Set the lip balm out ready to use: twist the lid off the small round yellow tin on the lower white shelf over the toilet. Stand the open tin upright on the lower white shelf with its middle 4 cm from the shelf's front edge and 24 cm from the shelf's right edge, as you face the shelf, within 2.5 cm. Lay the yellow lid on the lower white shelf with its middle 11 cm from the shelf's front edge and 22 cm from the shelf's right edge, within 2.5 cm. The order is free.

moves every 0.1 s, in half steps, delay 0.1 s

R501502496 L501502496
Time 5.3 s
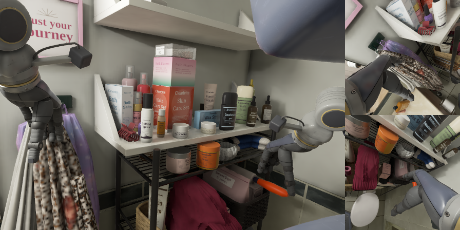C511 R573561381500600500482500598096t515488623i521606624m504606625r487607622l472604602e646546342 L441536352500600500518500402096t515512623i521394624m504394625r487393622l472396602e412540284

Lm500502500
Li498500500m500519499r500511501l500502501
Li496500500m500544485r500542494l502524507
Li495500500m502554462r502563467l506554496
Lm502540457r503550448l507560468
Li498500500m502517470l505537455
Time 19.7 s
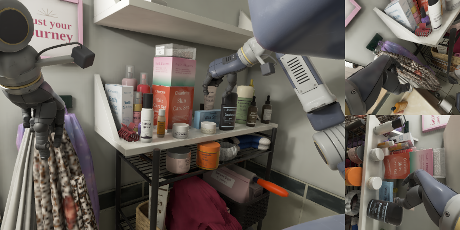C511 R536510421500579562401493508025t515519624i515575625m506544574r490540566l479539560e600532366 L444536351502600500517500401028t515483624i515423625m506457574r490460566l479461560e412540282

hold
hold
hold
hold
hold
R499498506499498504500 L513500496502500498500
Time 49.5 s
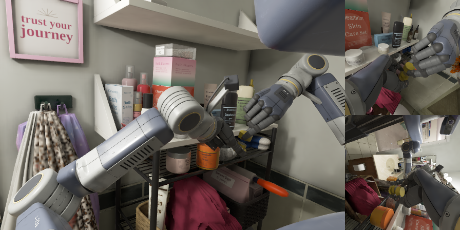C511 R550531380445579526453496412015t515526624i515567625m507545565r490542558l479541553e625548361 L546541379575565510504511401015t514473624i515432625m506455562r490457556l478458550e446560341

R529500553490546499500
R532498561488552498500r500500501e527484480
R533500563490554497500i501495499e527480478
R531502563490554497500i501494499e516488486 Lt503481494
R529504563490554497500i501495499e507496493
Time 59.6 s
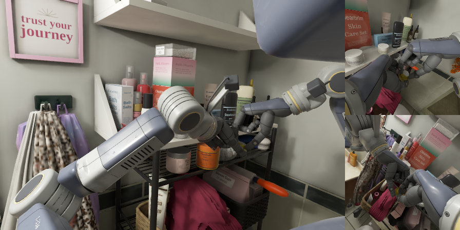C511 R547537379470595503420473553008t515531624i516563625m507544569r490540560l479540555e627560360 L546541379575565510504511401015t515473624i515432625m506455562r490457556l478458550e446560341

Rm500500497r500501497l500501498 Lt500501500i500501500
Lt500501500i500499500
Rt501510497m500500497l500501498 Lt500502500i500497500
Lt500503500i500497500
Rm500501498r499501499l500501499 Lt500507500i500495500m500501503r500501502l500501501
Lt500505500i500497500m500501506r500503504l501503503
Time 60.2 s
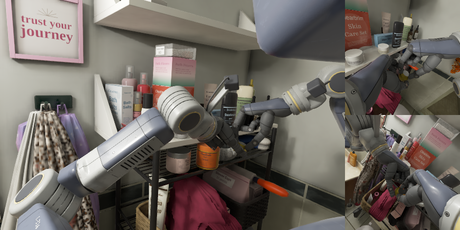C511 R547537379470595503420473553007t515531624i515562625m507544564r491541557l479541552e627560360 L546541379575565510504511401020t514476625i515429625m506455562r490457556l478458550e446560341

Lr500501505l500502504
Rr500502499 Lt501500500m500500506r500501503l501501506
Lm500500505r500500502
R501496496 L498502498m500501505r500500502l501500504
R503488496 L495502495m500500502r500500502l500500502
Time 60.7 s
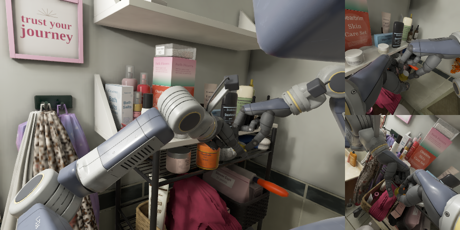C511 R547537379470595503420473553008t515531624i515562625m507545563r490543556l478542551e627560360 L546541379575565510504511401025t515481625i515426626m506456571r490459561l478460557e446560341

R512480500 L489502492m500500502r500500502
R525476508 L485504492r500500502l500500501
R537478526498504498500 L484506488r500500502e480502487
R544484547497512493500 L483508481r500500502e482506487
R545492567494520489500 L485510480e487510490
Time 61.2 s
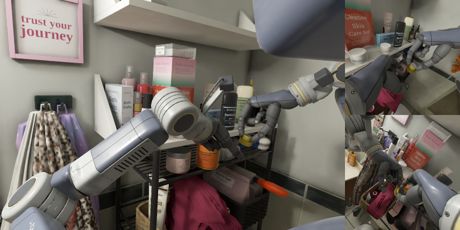C511 R553532382471596503420474555008t515531624i515562625m507545563r490543556l478542551e628556359 L543541378575565510504512401025t515481625i515425626m506456574r490459564l478461559e443561340

R539496582492528487500 L489512480r500501501e487508490
R535498592490534484500 L492510483e489508492
R535498594490534484500 L494508485
R535498592490534484500 L494506487
R535498592492536483500e457460516 L495504489
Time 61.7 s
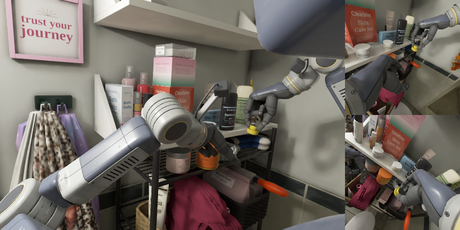C511 R564530405483599500435489575008t515531624i515562625m507545563r490543556l478542551e628545359 L540544373575565510504512401025t515481625i515425626m506456574r490460566l478461559e440563337

R521502592494530485500e442470522
R497510589495520491500 L499502496
R480514580499510494500
R470516568
R468514552
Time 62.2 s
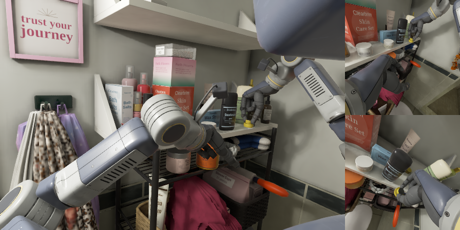C511 R568531430494600496453501588008t515531624i515562625m507545563r490543556l478542551e613535364 L539544372575565510504511401025t515481625i515425626m506456574r490460566l478461559e440563337

R474512541
R480510529
R485506520
R492504511
R498502502
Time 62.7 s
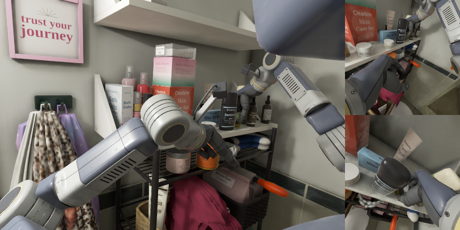C511 R562534441494600496453500588008t515531624i515562625m507545563r490543556l478542551e601532366 L539544372575565510504511401025t515481625i515425626m506456574r490460566l478461559e440563337

hold
hold
R501506496
R500508498
R500508498
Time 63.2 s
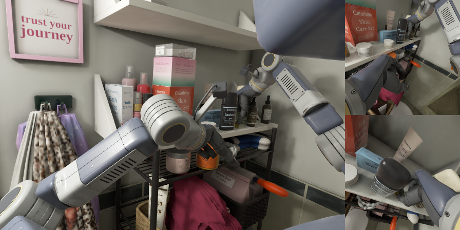C511 R562535442494600497453500588008t515531624i515562625m507545563r490543556l478542551e601532366 L539544372575565510504512401025t515481625i515425626m506456574r490460566l478461559e440563337

R499506496
hold
hold
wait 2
R500502498t500507499i501492498
Rt500502499i500497499
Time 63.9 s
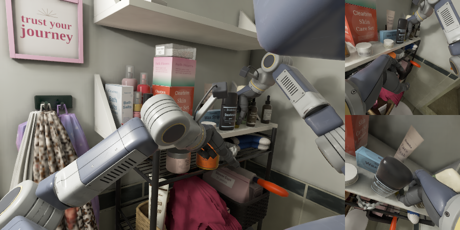C511 R561536442494600497453500588008t515531624i515563625m507545563r490543556l478542551e602533366 L539544372575565510504512401025t515481625i515425626m506456574r490460566l478461559e440563337

Rt500499500i500501500
Rt500498500i500502500
Rt500497500i500503500
Rt500496500i500504500
Rt500495500i500505500m500498503r500498504l500499501
Ri500504500m500500506l501498505
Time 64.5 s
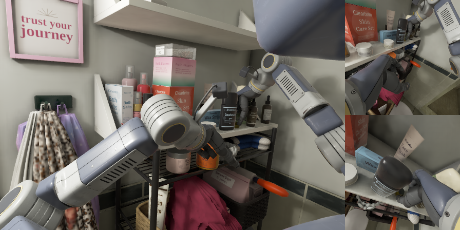C511 R561536442494600497453500588015t515526624i515567625m507545563r490543556l478542551e602533366 L539544372575565510504511401025t515481625i515425626m506456574r490460566l478461559e440563337

Rm500500506r500498507l500499504
Rm500500506r500500504l500499503
Rt500499500i500501500m500499505r500500504l500500502
Rr500500502
Rr500500502l501500502
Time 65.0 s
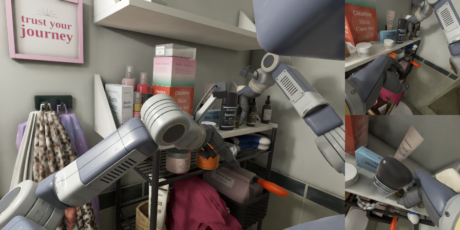C511 R561536442494600497453500588019t515523624i515571625m507544572r490541564l478540557e602533366 L539544372575565510504511401025t515481625i515425626m506456574r490460566l478461559e440563337

Rm499500501r500500502
Rl500500502
Rm500500501r500499501
Rl500499501e492504503
hold
Re487510506
R501496496
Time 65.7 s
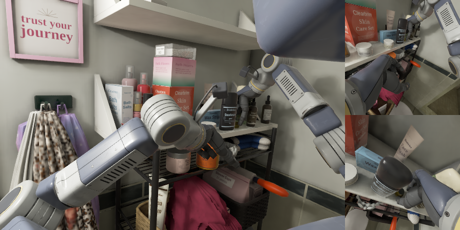C511 R561536442494600497453500588019t515523624i515571625m506543574r490540566l478539559e601534366 L539544372575565510504511401025t515481625i515425626m506456574r490460566l478461559e440564337

R501492494
R503486492
R506482489
R513480480
R520484471
